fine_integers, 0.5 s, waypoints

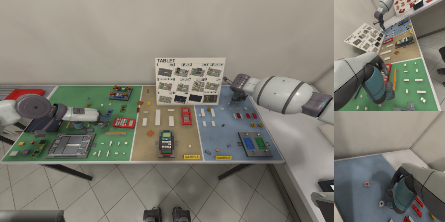R 696 -477 12, 1 0 -100, 43 -90 0, 0, tips 24 41 133, 28 70 135, 9 54 85. L 428 343 114, 0 0 -100, -45 90 0, 12, tips 24 -35 133, 26 -81 135, 9 -54 92. Base. Head 0 53. Camera 122 0 666, 60 0 -80, 0 -100 0
69632,-47651,1179,-30617,-6966,-90,41,2417,4084,13331,2753,6961,13529,893,5370,8523,42846,34300,11421,-7174,30556,-54,1182,2375,-3516,13307,2594,-8056,13537,894,-5419,9231,0,0,0,8,9213

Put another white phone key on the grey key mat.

64455,-40592,5826,-28680,-12801,-75,0,2473,4423,13176,2813,6611,13331,892,5432,8243,42826,34307,11434,-7173,30554,-55,1206,2384,-3534,13305,2522,-8054,13524,896,-5431,9204,-1,-6,0,7,9207
